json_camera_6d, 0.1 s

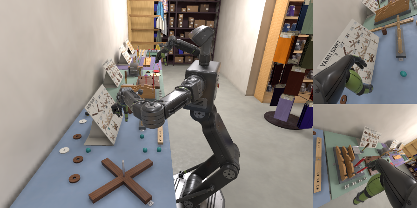R 38 -353 1729, -2 91 41, -69 -31 65, 96, tips 15 -12 123, 21 106 124, 4 106 125, -13 107 122, -28 104 102. L -201 80 1211, 4 89 46, 61 34 -71, 59, tips 15 -10 124, 24 -84 125, 6 -84 126, -10 -40 66, -22 -39 59. Base. Camera 772, 1 -91 -42
{"right": {"position": [0.038, -0.353, 1.729], "rotation": [-0.720, 0.273, -0.638, -0.693, -0.311, 0.650], "gripper": 0.096, "thumb": [0.015, -0.012, 0.123], "index": [0.021, 0.106, 0.124], "middle": [0.004, 0.106, 0.125], "ring": [-0.013, 0.107, 0.122], "little": [-0.028, 0.104, 0.102]}, "left": {"position": [-0.201, 0.080, 1.211], "rotation": [0.788, -0.313, 0.530, 0.614, 0.337, -0.713], "gripper": 0.059, "thumb": [0.015, -0.010, 0.124], "index": [0.024, -0.084, 0.125], "middle": [0.006, -0.084, 0.126], "ring": [-0.010, -0.040, 0.066], "little": [-0.022, -0.039, 0.059]}, "base": [0.000, 0.000, 0.000]}

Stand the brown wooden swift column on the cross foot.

{"right": {"position": [0.039, -0.352, 1.727], "rotation": [-0.724, 0.277, -0.631, -0.689, -0.312, 0.654], "gripper": 0.096, "thumb": [0.015, -0.012, 0.123], "index": [0.021, 0.106, 0.124], "middle": [0.004, 0.106, 0.125], "ring": [-0.013, 0.107, 0.122], "little": [-0.028, 0.104, 0.102]}, "left": {"position": [-0.204, 0.054, 1.267], "rotation": [0.799, -0.297, 0.523, 0.600, 0.342, -0.723], "gripper": 0.059, "thumb": [0.015, -0.010, 0.124], "index": [0.024, -0.084, 0.125], "middle": [0.006, -0.084, 0.126], "ring": [-0.010, -0.040, 0.066], "little": [-0.022, -0.039, 0.059]}, "base": [0.000, 0.000, 0.000]}
